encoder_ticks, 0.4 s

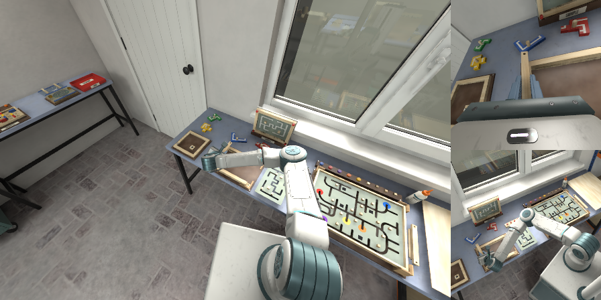R joints 7 101 74 104 24 -96 128, 588 309 69, 80 -10 -58, -29 -93 -24, 17. Torso joints 570. Base. Camera -2 167 826, 62 14 -78, 22 -98 0
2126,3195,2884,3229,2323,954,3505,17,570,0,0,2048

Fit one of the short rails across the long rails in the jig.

2079,3187,2862,3189,2352,947,3565,0,570,0,0,2048
